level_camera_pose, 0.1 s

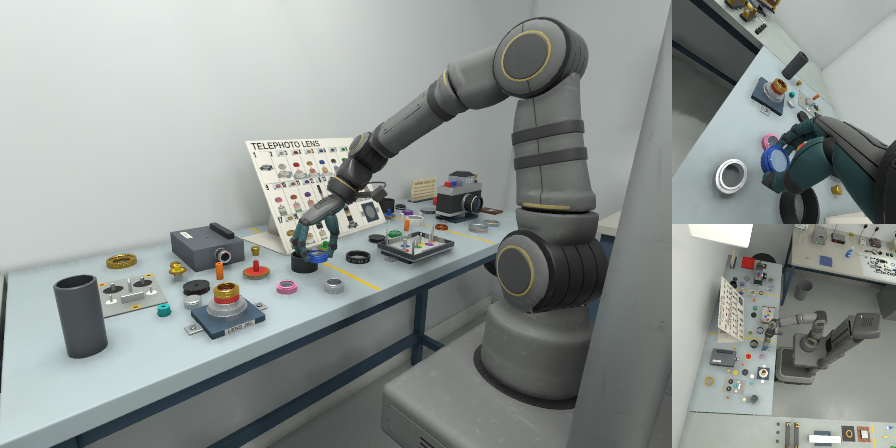R -32 245 657, 1 100 0, -95 1 -31, 33, tips 13 16 104, 20 62 105, 5 62 105. Base. Camera 314, 0 27 96, 100 -2 0
R492561414501600500405501469033t500500500i500500500m500500500 B500500500

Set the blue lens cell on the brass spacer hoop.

R479559405500600500402500479018t501513497i499493499m500493498
